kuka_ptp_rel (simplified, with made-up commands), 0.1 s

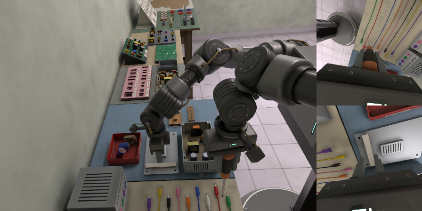R joints 107 -16 -128 51 -65 39 -21, 617 16 73, 0 0 -100, 2 -100 0, 27. L joints 147 30 -121 121 -66 42 97, 420 224 271, 0 0 -100, 98 18 0, 29. Torso joints 626. Camera 528 615 782, 9 -79 -61, -99 -4 -10

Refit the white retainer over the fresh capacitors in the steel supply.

R: PTP_REL {A1 -0.25, A2 0.14, A3 0.06, A4 0.17, A5 0.13, A6 -0.33, A7 0.08}
L: GRIP(0.2)
